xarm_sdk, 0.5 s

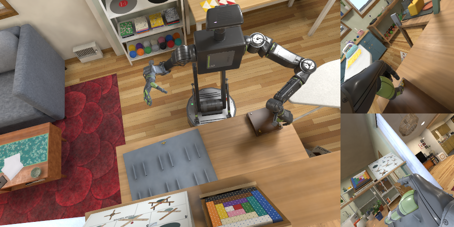R 317 -398 1210, 79 61 -8, 60 -73 32, 96, tips 15 -12 123, 21 106 124, 4 106 125, -13 107 122, -28 104 102. L 482 333 932, 2 -1 -100, -34 -94 0, 9, tips 15 -29 124, 15 -64 126, 6 -44 74, -10 -41 66, -22 -39 60. Base. Camera 893 -239 2226, -41 -9 -91, 9 99 -14
right.set_servo_cartesian([316.7, -398.2, 1210.4, 103.4, -70.6, 115.1])
right.set_gripper_position(850)
right.move_thumb(14.9, -12.0, 123.1)
right.move_index(21.1, 105.6, 124.2)
right.move_middle(3.9, 106.3, 125.3)
right.move_ring(-12.5, 106.7, 121.6)
right.move_little(-28.2, 104.4, 102.2)
left.set_servo_cartesian([482.4, 333.0, 931.8, -179.9, -1.0, -19.7])
left.set_gripper_position(83)
left.move_thumb(15.2, -29.4, 124.2)
left.move_index(15.5, -63.6, 125.5)
left.move_middle(6.1, -44.0, 73.7)
left.move_ring(-10.0, -40.6, 66.0)
left.move_little(-21.6, -39.4, 59.8)
base.move(0.0, 0.0, 0.0)

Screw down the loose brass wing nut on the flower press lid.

right.set_servo_cartesian([315.9, -397.6, 1210.7, 103.4, -70.6, 115.2])
left.set_servo_cartesian([480.2, 334.0, 931.2, -179.9, -0.4, -16.4])
left.set_gripper_position(85)
left.move_thumb(15.2, -29.3, 124.3)
left.move_index(15.4, -63.4, 125.5)
left.move_middle(6.0, -44.0, 73.8)
left.move_little(-21.4, -39.4, 59.9)
base.move(-0.1, 0.0, 0.0)
